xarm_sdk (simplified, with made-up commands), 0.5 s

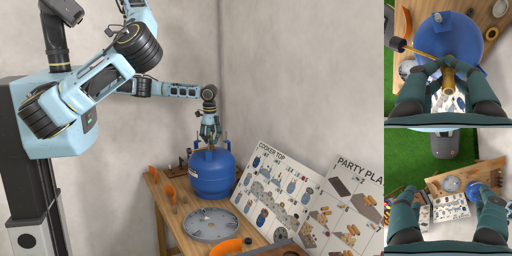R 282 48 1338, 0 0 -100, 0 100 0, 112, tips 19 -66 131, 19 66 131, -19 66 131, -19 -66 131. L 548 358 952, 0 0 -100, 79 61 0, 0, tips 21 0 129, 19 -9 132, -19 -4 130, -19 9 132. Base. Camera 371 -1014 1466, 7 95 -31, 99 -9 -5
right.set_servo_cartesian([282.2, 47.8, 1337.7, -179.9, -0.1, 180.0])
right.set_gripper_position(850)
right.move_thumb(18.6, -65.8, 131.2)
right.move_index(18.6, 65.7, 131.2)
right.move_middle(-18.6, 65.7, 131.2)
right.move_ring(-18.6, -65.7, 131.2)
left.set_servo_cartesian([547.6, 358.2, 952.2, -179.9, -0.1, 127.4])
left.set_gripper_position(0)
left.move_thumb(21.2, 0.4, 128.9)
left.move_index(18.6, -9.0, 132.1)
left.move_middle(-18.6, -4.0, 130.2)
left.move_ring(-18.6, 8.8, 132.4)
base.move(0.0, 0.0, 0.0)

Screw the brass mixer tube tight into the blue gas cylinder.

right.set_servo_cartesian([281.7, 48.2, 1337.8, -179.9, -0.1, 180.0])
left.set_servo_cartesian([547.5, 359.0, 958.2, -179.9, -0.1, 127.2])
left.set_gripper_position(220)
left.move_thumb(19.6, 24.2, 130.6)
left.move_index(18.6, -23.2, 130.9)
left.move_middle(-18.6, -23.9, 130.9)
left.move_ring(-18.6, 22.7, 130.3)
base.move(0.1, 0.1, 0.0)
